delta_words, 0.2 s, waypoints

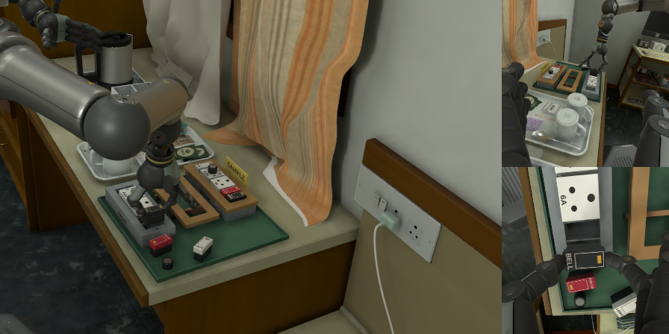R -148 841 1185, -9 98 17, 85 -1 53, 40, tips 0 -31 144, 23 87 141, 0 27 146, -23 87 141. L -424 643 1644, 64 7 -76, -75 -10 -65, 126, tips 0 76 145, 23 -74 147, 0 -74 147, -23 -74 147. Camera 927, 4 52 86, 100 -8 0

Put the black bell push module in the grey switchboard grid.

R down 5 tipaway 0 close 15t500533486i500500500m500453474r500500500 L right 0 tipaway 0
